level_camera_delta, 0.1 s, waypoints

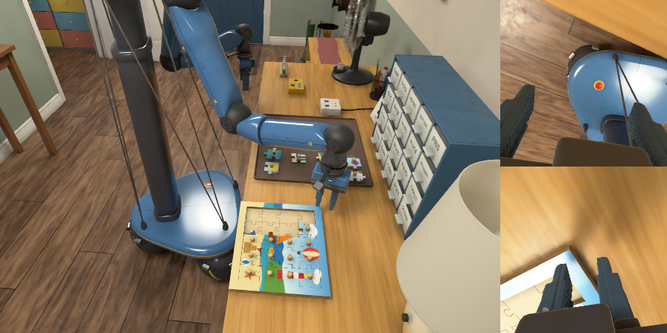R 220 700 674, 0 100 0, 92 0 -39, 28. L -23 697 1433, 0 100 0, 13 0 -99, 94. Base. Camera 750, 0 64 77, 100 0 0

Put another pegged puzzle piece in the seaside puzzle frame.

R573500591500486499500 L500499500500500500500 B500500500
